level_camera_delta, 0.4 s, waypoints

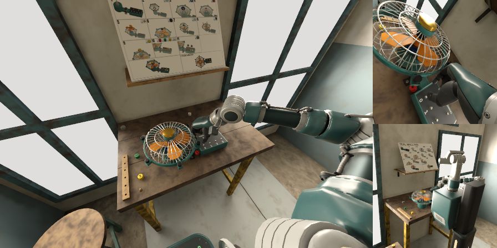R 54 428 385, 0 100 1, -83 0 56, 13, tips 16 28 124, 16 67 125, 7 44 66, -10 41 57, -22 40 53. Base. Head -21 43. Camera 498, -1 66 75, 100 2 0

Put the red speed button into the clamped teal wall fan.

R501514499500500500501t499499500i500500500m500500507r500500507l501499506 B500500500
